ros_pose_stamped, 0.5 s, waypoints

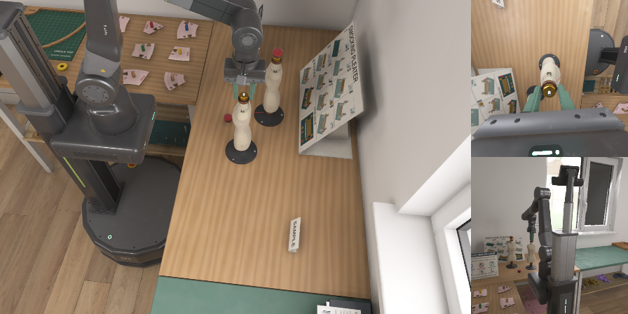R 497 -5 297, 0 0 -100, -100 -5 0, 34. Base. Camera 541 -737 1096, -5 54 -84, 99 11 1
pose: {position: {x: 0.4969, y: -0.0049, z: 0.2972}, orientation: {x: 0.725, y: -0.689, z: 0.000, w: 0.001}}
gripper: {position: 0.0338}
base: {forward: 0.0000, left: 0.0000, turn_left: 0.000}

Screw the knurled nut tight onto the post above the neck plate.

pose: {position: {x: 0.4969, y: -0.0049, z: 0.2974}, orientation: {x: 0.943, y: -0.334, z: -0.001, w: 0.002}}
gripper: {position: 0.0148}
base: {forward: 0.0000, left: -0.0001, turn_left: 0.000}
